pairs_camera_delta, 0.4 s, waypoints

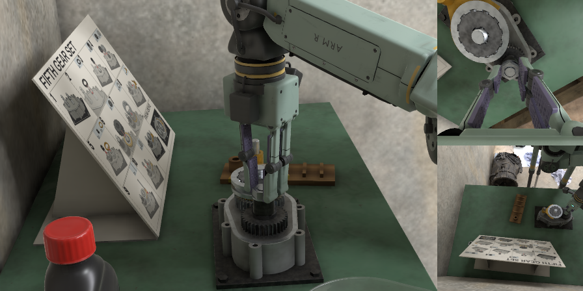R 60 48 905, 5 92 39, 79 20 -58, 26. Base. Camera 527, -5 -92 -39

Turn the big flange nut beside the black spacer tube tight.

rotation rx=+2.6 ry=+46.0 rz=+19.5 grip=-10 | base forward=+0 left=+0 turn_left=+0.0
